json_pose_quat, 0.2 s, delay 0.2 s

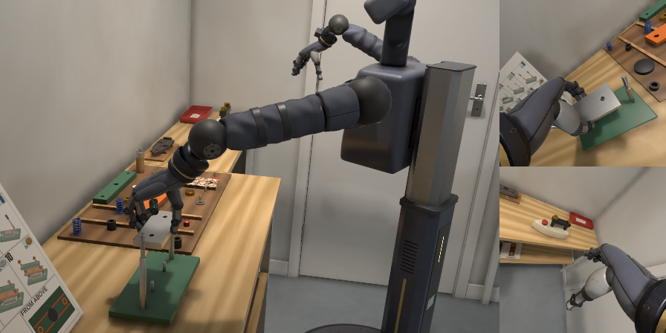R 539 -324 279, 0 0 -100, 100 1 0, 96, tips 15 -12 123, 21 106 124, 4 106 125, -13 107 122, -28 104 102. L 148 763 147, 1 -2 -100, -86 -51 0, 50, tips 15 -12 124, 24 -77 125, 7 -77 125, -10 -43 56, -22 -42 51. Base. Camera -587 1397 621, 59 -74 -33, -77 -64 6
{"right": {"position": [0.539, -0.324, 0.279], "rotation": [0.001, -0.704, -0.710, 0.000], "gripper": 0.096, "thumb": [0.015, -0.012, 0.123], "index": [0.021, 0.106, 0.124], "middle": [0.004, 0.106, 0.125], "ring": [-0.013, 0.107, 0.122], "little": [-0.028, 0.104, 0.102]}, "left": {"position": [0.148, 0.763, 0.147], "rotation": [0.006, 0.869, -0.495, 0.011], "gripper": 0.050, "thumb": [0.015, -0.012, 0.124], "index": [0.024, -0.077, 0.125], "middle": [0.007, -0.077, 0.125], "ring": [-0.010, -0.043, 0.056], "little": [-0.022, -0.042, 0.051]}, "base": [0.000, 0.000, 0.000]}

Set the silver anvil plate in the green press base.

{"left": {"position": [0.148, 0.763, 0.074], "rotation": [0.006, 0.869, -0.495, 0.010], "gripper": 0.035, "thumb": [0.018, -0.042, 0.118], "index": [0.022, -0.062, 0.122], "middle": [0.006, -0.063, 0.121], "ring": [-0.011, -0.043, 0.055]}}
